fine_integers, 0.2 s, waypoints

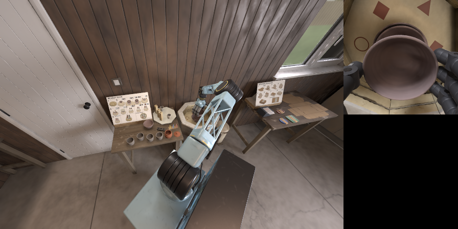R 313 -789 122, 0 0 -100, 17 98 0, 112, tips 0 -70 176, 30 59 178, 0 65 178, -30 60 178. Base. Head -52 46. Camera -11 138 1032, 42 -55 -72, -79 -61 0
31309,-78948,12249,2754,31261,-42,11229,0,-7025,17568,3034,5861,17838,0,6534,17757,-3034,6022,17813,0,0,0,-9128,8026

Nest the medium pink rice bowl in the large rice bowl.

31157,-79170,11538,2758,31271,-209,9774,0,-6326,17650,3034,5747,17842,0,5614,17789,-3034,5896,17843,-2,0,-2,-9120,8026
